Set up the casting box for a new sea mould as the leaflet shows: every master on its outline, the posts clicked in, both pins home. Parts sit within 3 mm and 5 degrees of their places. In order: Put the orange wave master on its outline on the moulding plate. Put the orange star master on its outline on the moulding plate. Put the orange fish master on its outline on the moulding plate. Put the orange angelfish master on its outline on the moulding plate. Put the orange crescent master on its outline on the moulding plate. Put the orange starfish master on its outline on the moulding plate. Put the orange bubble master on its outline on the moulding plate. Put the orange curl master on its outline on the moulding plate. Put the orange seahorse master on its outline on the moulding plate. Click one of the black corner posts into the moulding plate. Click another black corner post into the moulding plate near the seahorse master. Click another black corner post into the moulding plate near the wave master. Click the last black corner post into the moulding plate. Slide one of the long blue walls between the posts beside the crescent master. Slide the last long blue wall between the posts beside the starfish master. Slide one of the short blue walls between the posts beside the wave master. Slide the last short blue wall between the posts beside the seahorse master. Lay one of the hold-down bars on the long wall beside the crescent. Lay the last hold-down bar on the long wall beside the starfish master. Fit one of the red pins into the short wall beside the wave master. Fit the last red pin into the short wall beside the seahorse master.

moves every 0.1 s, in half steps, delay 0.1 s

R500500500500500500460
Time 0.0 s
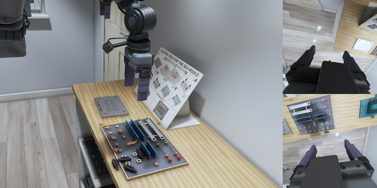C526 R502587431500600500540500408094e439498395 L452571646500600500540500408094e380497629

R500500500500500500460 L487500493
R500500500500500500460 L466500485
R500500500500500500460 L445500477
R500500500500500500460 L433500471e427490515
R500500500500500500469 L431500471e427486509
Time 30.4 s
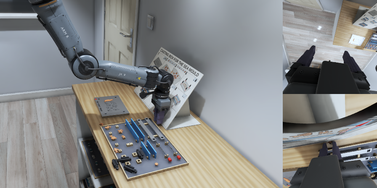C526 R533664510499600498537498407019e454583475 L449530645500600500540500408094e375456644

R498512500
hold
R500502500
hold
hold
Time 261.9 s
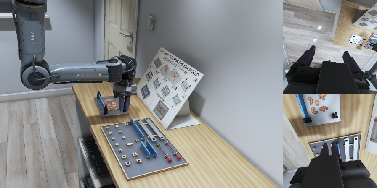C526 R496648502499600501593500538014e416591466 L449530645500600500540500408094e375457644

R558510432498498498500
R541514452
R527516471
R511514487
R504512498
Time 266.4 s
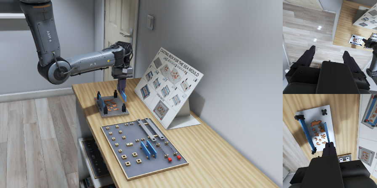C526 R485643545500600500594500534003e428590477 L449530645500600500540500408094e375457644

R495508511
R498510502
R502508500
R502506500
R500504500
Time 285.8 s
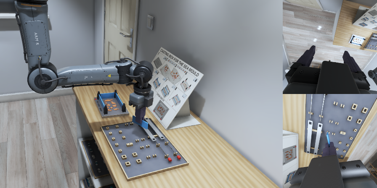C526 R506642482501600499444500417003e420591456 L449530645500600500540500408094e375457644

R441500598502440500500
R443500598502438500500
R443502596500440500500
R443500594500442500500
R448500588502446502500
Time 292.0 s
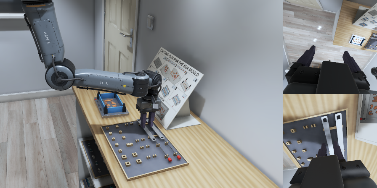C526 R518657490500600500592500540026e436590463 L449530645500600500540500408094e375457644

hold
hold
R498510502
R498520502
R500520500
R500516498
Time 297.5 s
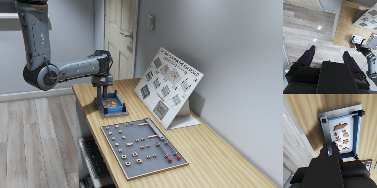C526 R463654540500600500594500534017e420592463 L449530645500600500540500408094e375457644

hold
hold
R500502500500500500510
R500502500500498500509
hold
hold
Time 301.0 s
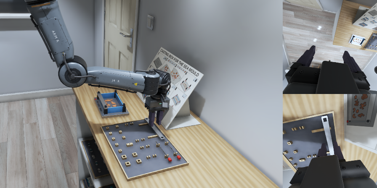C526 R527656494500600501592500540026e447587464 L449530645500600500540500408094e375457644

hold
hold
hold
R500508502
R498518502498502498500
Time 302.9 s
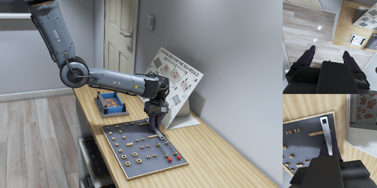C526 R527662494500600500592500539017e448586462 L449530645500600500540500408094e375457644

hold
hold
R500492500
R500480500
R495466509
R484456520
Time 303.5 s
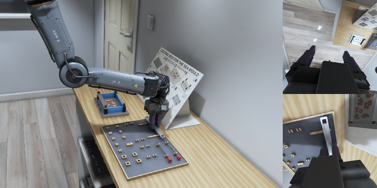C526 R527659495500600500592500539017e448587463 L449530645500600500540500408094e375457644

R468452539
R454454559500502500500
R439466576
R432478587498504502500
R427490592
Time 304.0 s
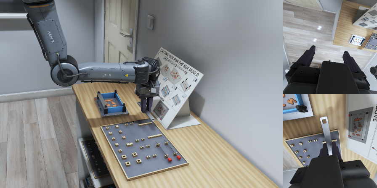C526 R515648510501600500592499538017e438589471 L449530645500600500540500408094e375457644

R427498592500502500500
R425502592502502500500
R427500590502504500500
R430500587
R438500579500502502500
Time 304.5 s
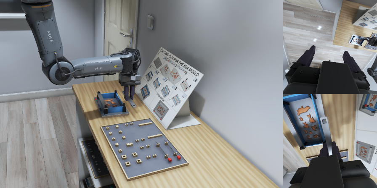C526 R492647538501600500594499535017e430590475 L449530645500600500540500408094e375457644

R454500561
R468502541
R482506520
R493508509
R500508502
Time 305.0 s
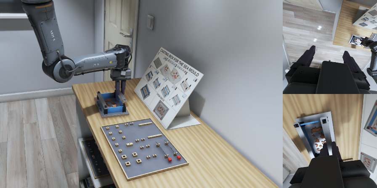C526 R484648548500600500594500534017e431589478 L449530645500600500540500408094e375457644

R502508500
R500506498
R500504500
hold
hold
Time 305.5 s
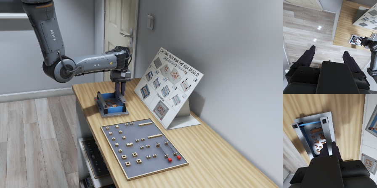C526 R484650548500600500594500534017e431589477 L449530645500600500540500408094e375457644

hold
R500506500500502498500
R500512502
R500512500
R500510500
R500512500
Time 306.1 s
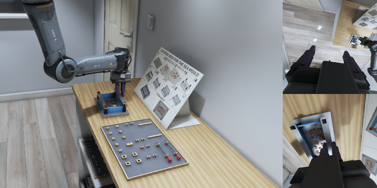C526 R484652548501600500594500534017e432589477 L449530645500600500540500408094e375457644

R500514500
R500514500
R500514500
hold
hold
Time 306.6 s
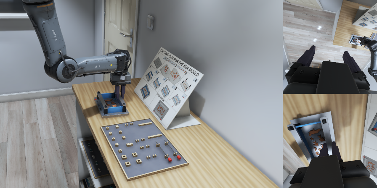C526 R484655548500600499594500534017e434589476 L449530645500600500540500408094e375457644

hold
R500502500500500500510
R500502500500500500509
hold
hold
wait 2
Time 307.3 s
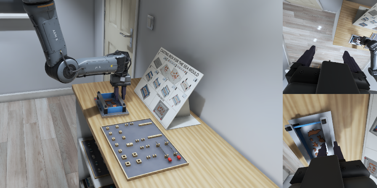C526 R484655548501600500594500534026e434589476 L449530645500600500540500408094e375457644

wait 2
R500492500
R500482500
R502472496500504500500
R507468487500510500500
R517474470500524500500
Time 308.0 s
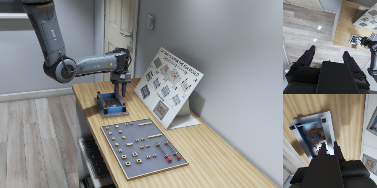C526 R485650547501600500595500530026e431590476 L449530645500600500540500408094e375457644

R525484451500540500500
R533494432500556500500
R542498419500566500500
R547500411500572500500
R547500411500574500500
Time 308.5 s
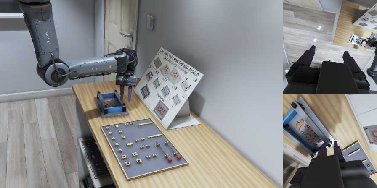C526 R495647527500600500597500476026e426591470 L449530645500600500540500408094e375457644

R545500411500574500500
R547502409500574500500
R547500409498574500500
R547500411498574498500
R547500411498574498500
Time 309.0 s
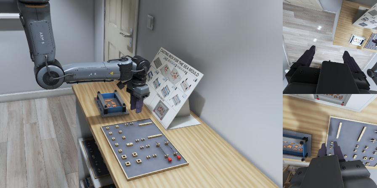C526 R508648502500600500557500418026e425591466 L449530645500600500540500408094e375457644

R547500409500574500500
R547500411500572500500
R545500411498572500500
R547500411498574500500
R549500411500574498500
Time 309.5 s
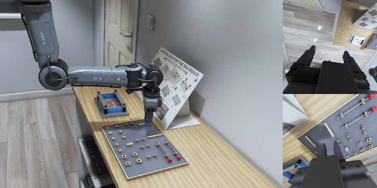C526 R521648477499600500489500401026e432591464 L449530645500600500540500408094e375457644

R547502409500574498500
R545506409498574500500
R547508411498572500500
R546512413498572500500
R540516420500566500500
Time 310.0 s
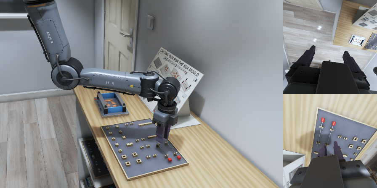C526 R533649454500600500431500427026e443588462 L449530645500600500540500408094e375457644

R535518432500556498500
R525518451498538498500
R515518472498522500500
R507516487500512500500
R504512496
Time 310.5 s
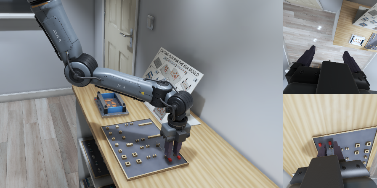C526 R540655440500600500408500461026e456583461 L449530645500600500540500408094e375457644

R500510500
R498506500
R500502500
hold
hold
hold
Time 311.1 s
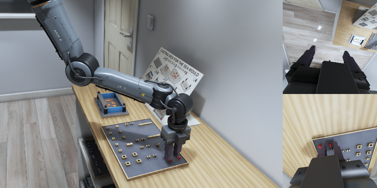C526 R540656440500600500408500461026e456583461 L449530645500600500540500408094e375457644

R500510500498500500494
R500520502
R500522502500498500500
R500518502
R500514500
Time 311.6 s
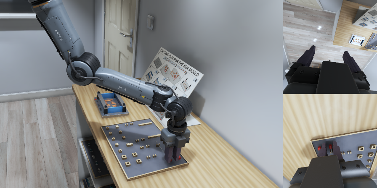C526 R540660440500600500408499460020e457583462 L449530645500600500540500408094e375457644

R500512500
hold
hold
hold
R498502500500500500480
hold
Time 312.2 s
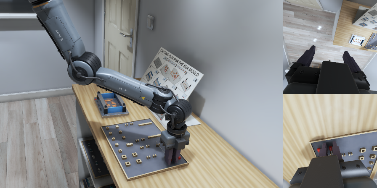C526 R540662440500600500408500460020e457583462 L449530645500600500540500408094e375457644

R500500500
hold
hold
hold
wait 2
R500490500
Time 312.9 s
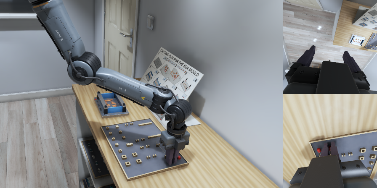C526 R540662440500600500408500460010e457583462 L449530645500600500540500408094e375457644

R498480500
R496468502500496500500
R491456509500488500500
R478450522500472500500
R463454536500456500500
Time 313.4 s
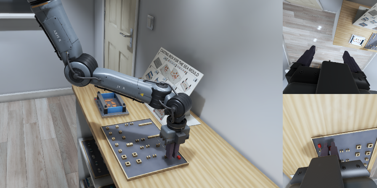C526 R539653442500600499411500454010e451585461 L449530645500600500540500408094e375457644

R451466549500442502500
R443478558500432502500
R440490562502426502500
R438498562502424502500
R440500562500424500500
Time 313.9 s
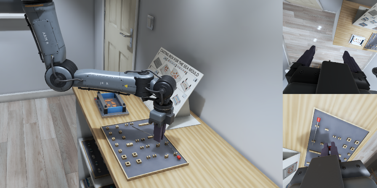C526 R524646456500600500454500411010e432591461 L449530645500600500540500408094e375457644

R438500562500426500500
R438502562502426500500
R440502560502426502500
R440500560500426502500
R440500560500426500500
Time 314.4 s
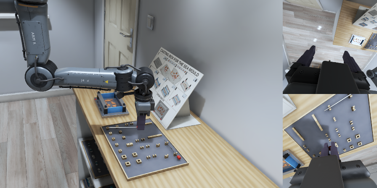C526 R507646473500600500525500403010e416591462 L449530645500600500540500408094e375457644

R438502560500426500500
R440500562500426500500
R442500560502426502500
R440500560502426502500
R440500562500426500500
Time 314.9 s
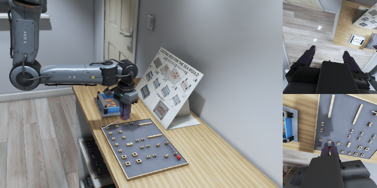C526 R490646491500600500583500444010e404590460 L449530645500600500540500408094e375457644

R440502560500426500500
R440500560500426502500
R440500562500426502500
R442500560500426500500
R440500560502426500500
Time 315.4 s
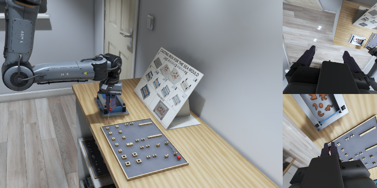C526 R473646508500600500599500514010e402589455 L449530645500600500540500408094e375457644

R440500560502426502500
R440500560500426502500
R440500562500426500500
R440502560500426500500
R440500560500426502500
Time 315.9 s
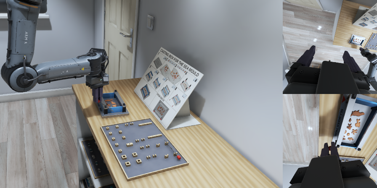C526 R456646525501600500565500576010e406590455 L449530645500600500540500408094e375457644

R440500562500426502500
R440500562500426500500
R441500558500428500500
R443500556500432502500
R449500551500438502500
